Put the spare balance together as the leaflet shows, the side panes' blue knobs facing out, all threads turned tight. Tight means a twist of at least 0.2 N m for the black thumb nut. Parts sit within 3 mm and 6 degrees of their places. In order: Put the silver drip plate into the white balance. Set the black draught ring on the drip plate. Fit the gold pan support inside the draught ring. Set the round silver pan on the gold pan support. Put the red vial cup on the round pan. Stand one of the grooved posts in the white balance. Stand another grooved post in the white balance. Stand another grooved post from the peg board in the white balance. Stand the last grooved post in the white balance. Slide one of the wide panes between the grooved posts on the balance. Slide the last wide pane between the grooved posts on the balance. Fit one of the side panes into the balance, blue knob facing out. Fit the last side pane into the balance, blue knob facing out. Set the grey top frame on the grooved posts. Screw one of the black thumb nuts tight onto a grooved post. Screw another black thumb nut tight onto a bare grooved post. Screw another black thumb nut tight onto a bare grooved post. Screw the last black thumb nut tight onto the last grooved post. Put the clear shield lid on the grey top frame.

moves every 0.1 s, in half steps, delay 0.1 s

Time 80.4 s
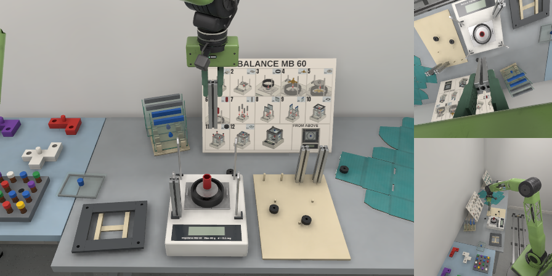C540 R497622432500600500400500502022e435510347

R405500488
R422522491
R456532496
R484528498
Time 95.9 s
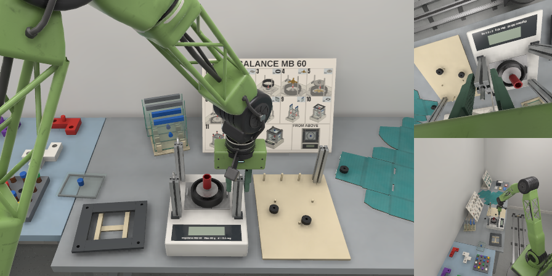C540 R518667398500600500400500502031e459518348

R504424503
R522416513
R543426526
R569466542
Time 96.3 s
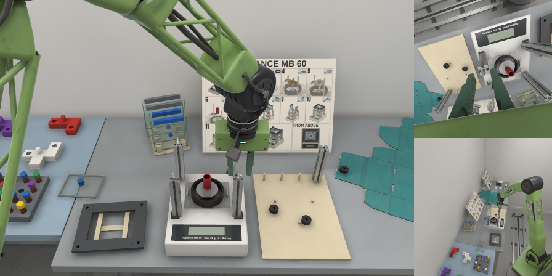C540 R521650400500600500400500502031e453514342

R583504552500500500503
R593528558
R591532557
R589532557
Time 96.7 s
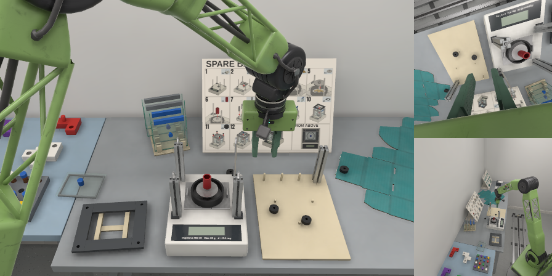C540 R535650410500600500400500502034e463520349

R589534559
R591532557
R591532557
R591532557
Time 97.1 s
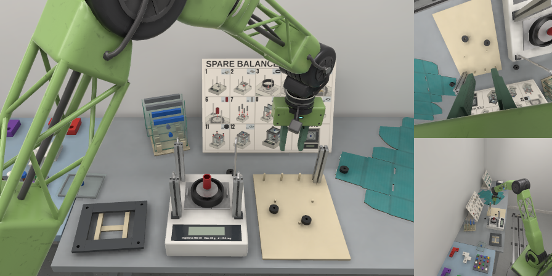C540 R554656422500600500400500502034e478532360

R589530557
R581528552
R572526545
R554520532
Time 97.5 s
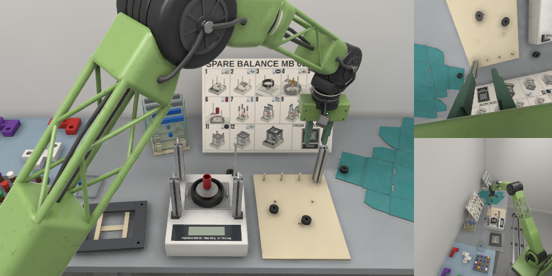C540 R573662434499600500400499502034e492547370

R533512521
R515504510
hold
hold
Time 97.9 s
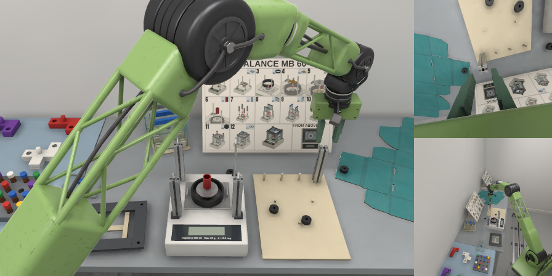C540 R581665439500600500400500502034e498555374

hold
hold
R500508500
R498518500
R498534500
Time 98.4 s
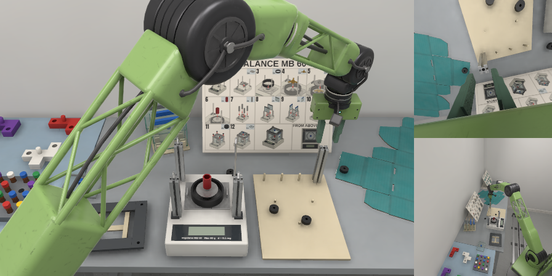C540 R581666439500600500400500502034e498555374

R498546500
R500554500
R500552502
R500540500
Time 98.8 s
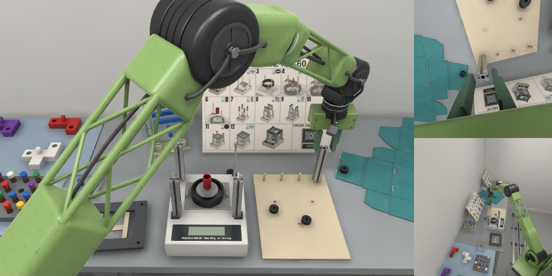C540 R581675439500600500400500502034e500558376

R498526500
hold
hold
R502500500
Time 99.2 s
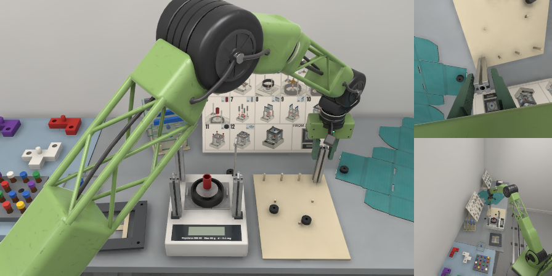C540 R580681439500600500400500502034e501561377

R502500500500498500478
hold
hold
hold
